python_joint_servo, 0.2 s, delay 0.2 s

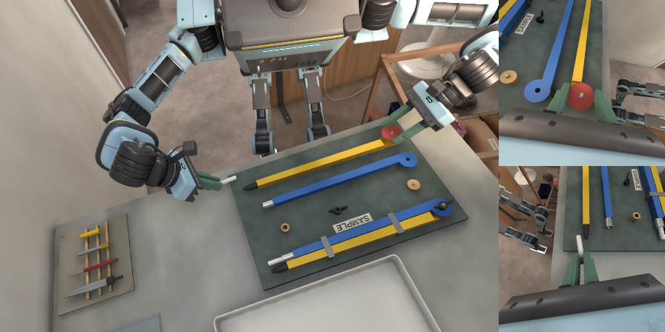R joints 111 43 -47 84 -71 102 -73, 569 -219 76, -15 60 -78, 89 42 15, 8. L joints 117 80 -72 125 -59 57 -39, 452 228 50, 16 -72 -67, -98 -21 -1, 46. Torso joints 222. Base. Camera 929 -73 727, -52 -8 -85, 4 99 -12
right.servo_j([1.931, 0.745, -0.813, 1.458, -1.238, 1.788, -1.278])
right.gripper.move(0.008)
left.servo_j([2.039, 1.394, -1.252, 2.189, -1.037, 1.000, -0.689])
left.gripper.move(0.046)
torso.move(0.222)
base.move(0.000, 0.000, 0.000)

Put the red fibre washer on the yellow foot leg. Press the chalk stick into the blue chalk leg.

right.servo_j([1.938, 0.573, -0.860, 1.123, -1.269, 1.744, -1.258])
right.gripper.move(0.000)
left.servo_j([2.039, 1.395, -1.251, 2.190, -1.036, 1.000, -0.690])
left.gripper.move(0.044)
